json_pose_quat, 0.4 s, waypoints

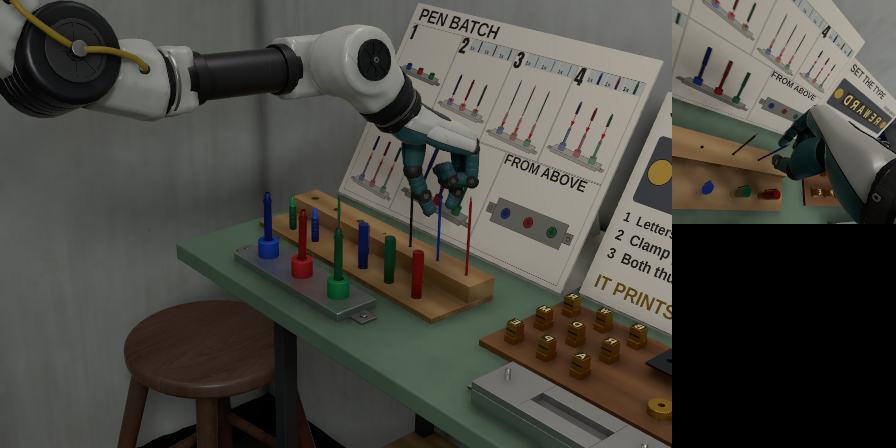R 565 -545 109, 7 -5 -100, 84 -54 9, 5, tips 15 32 125, 15 61 126, 6 44 74, -9 40 66, -21 39 60. Base. Camera -444 -1088 579, 75 52 -40, 57 -82 0
{"arm": {"position": [0.565, -0.545, 0.109], "rotation": [0.039, 0.877, 0.479, 0.021], "gripper": 0.005, "thumb": [0.015, 0.032, 0.125], "index": [0.015, 0.061, 0.126], "middle": [0.006, 0.044, 0.074], "ring": [-0.009, 0.040, 0.066], "little": [-0.021, 0.039, 0.060]}, "base": [0.000, 0.000, 0.000]}

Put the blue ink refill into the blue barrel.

{"arm": {"position": [0.564, -0.545, 0.109], "gripper": 0.000, "thumb": [0.016, 0.038, 0.123], "index": [0.016, 0.059, 0.126], "little": [-0.021, 0.040, 0.059]}}
